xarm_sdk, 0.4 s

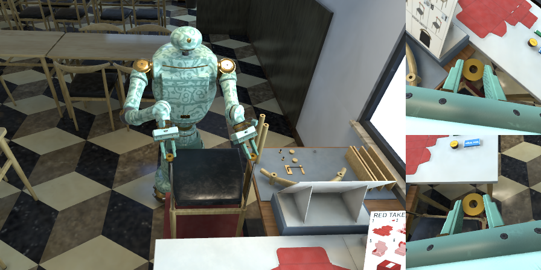R 673 -99 1083, 73 15 -66, 20 -98 0, 34. L 691 274 1086, 65 36 -67, 48 -88 0, 34. Base. Camera 1586 -83 1976, -76 11 -65, 10 99 5
right.set_servo_cartesian([672.7, -98.9, 1083.1, -180.0, -48.5, 11.3])
right.set_gripper_position(265)
left.set_servo_cartesian([690.8, 274.4, 1086.3, 179.7, -48.0, 28.9])
left.set_gripper_position(265)
base.move(0.0, 0.0, 0.0)

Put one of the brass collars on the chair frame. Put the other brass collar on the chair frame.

right.set_servo_cartesian([683.1, -95.8, 1081.1, -180.0, -48.5, 11.3])
right.set_gripper_position(0)
left.set_servo_cartesian([699.8, 278.5, 1084.4, 179.6, -48.1, 28.9])
left.set_gripper_position(187)
base.move(0.0, -0.2, 0.0)
